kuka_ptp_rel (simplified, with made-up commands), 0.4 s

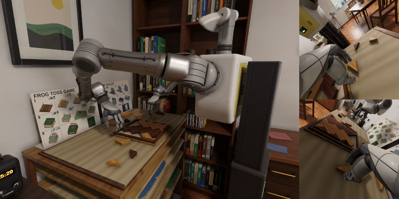R joints 88 56 -126 86 -6 35 71, 616 -182 55, 0 3 -100, -2 100 3, 36, tips 14 25 134, 25 77 135, 7 77 136, -11 44 71. L joints 89 61 -117 82 -44 84 33, 516 295 106, -3 -1 -100, 97 25 -4, 54, tips 13 -16 134, 26 -85 136, 7 -86 136, -11 -44 71. Torso joints 775. Base. Camera -177 790 449, 63 -74 -22, -76 -65 1

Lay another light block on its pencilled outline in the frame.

R: PTP_REL {A1 -1.91, A2 -0.81, A3 0.56, A4 -0.95, A5 0.21, A6 -0.67, A7 -1.10}
R: GRIP(35.5)
L: PTP_REL {A1 0.02, A2 0.05, A3 0.00, A4 0.08, A5 -0.03, A6 -0.04, A7 0.03}
L: GRIP(53.9)
